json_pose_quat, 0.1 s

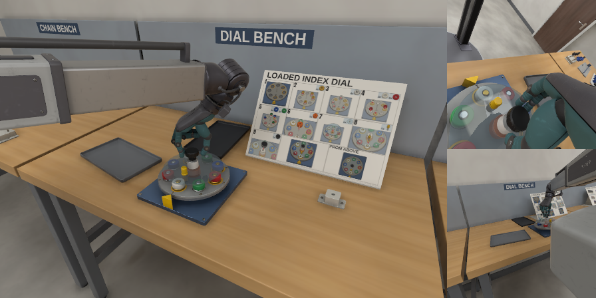R 650 -179 118, 1 0 -100, -47 88 0, 43, tips 15 18 122, 24 77 123, 6 77 123, -8 32 78, -18 32 70. Base. Camera 139 -590 494, 74 45 -50, 50 -86 -3
{"arm": {"position": [0.650, -0.179, 0.118], "rotation": [0.007, -0.242, 0.970, -0.001], "gripper": 0.043, "thumb": [0.015, 0.018, 0.122], "index": [0.024, 0.077, 0.123], "middle": [0.006, 0.077, 0.123], "ring": [-0.008, 0.032, 0.078], "little": [-0.018, 0.032, 0.070]}, "base": [0.000, 0.000, 0.000]}

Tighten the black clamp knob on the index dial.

{"arm": {"position": [0.650, -0.178, 0.119], "rotation": [0.001, -0.301, 0.954, 0.002], "thumb": [0.014, 0.018, 0.122], "ring": [-0.008, 0.031, 0.077], "little": [-0.018, 0.033, 0.071]}}
